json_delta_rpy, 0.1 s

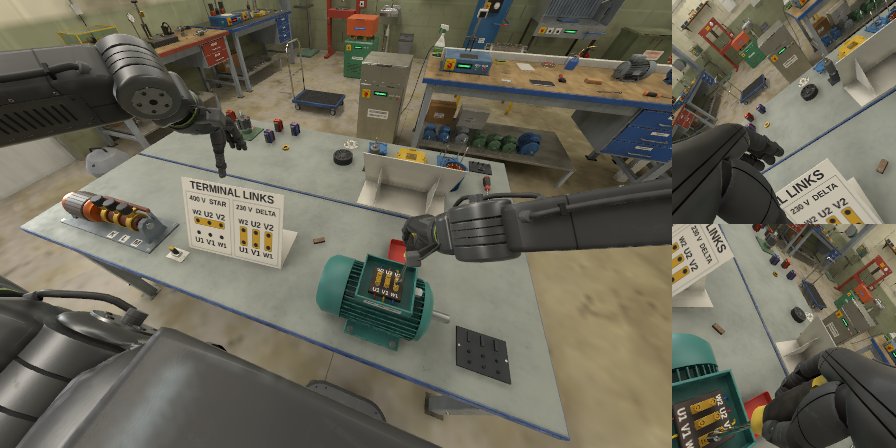R 424 -41 408, 1 -8 -100, 86 50 -3, 22, tips 14 28 105, 17 61 105, 4 64 104, -10 59 102, -23 60 92. L 443 370 528, 0 0 -100, -98 -21 0, 81, tips 13 10 103, 18 -89 104, 3 -90 105, -11 -90 102, -24 -88 86. Base. Camera 126 27 802, 61 21 -77, 33 -94 0

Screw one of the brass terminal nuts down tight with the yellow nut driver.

{"right": {"position": {"x": 1.8, "y": -1.6, "z": 0.6}, "rotation": {"roll": 0.0, "pitch": 0.2, "yaw": 9.1}, "grip": 0.09}}
